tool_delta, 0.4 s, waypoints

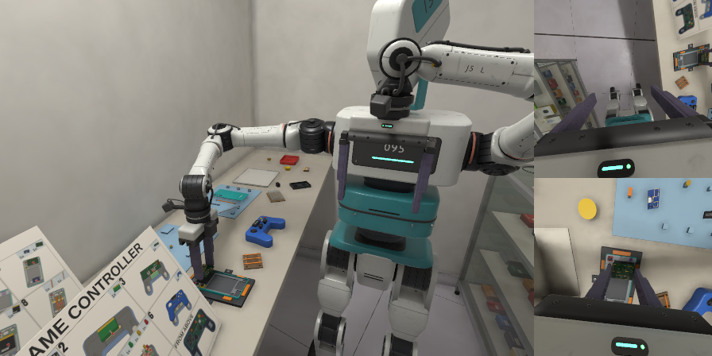R -188 562 680, 0 100 0, 33 0 94, 50. L 216 263 521, 0 100 0, -91 0 41, 128. Base. Camera 611, 0 38 92, 100 1 0

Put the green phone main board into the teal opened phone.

R500501510500500500498 B500500500
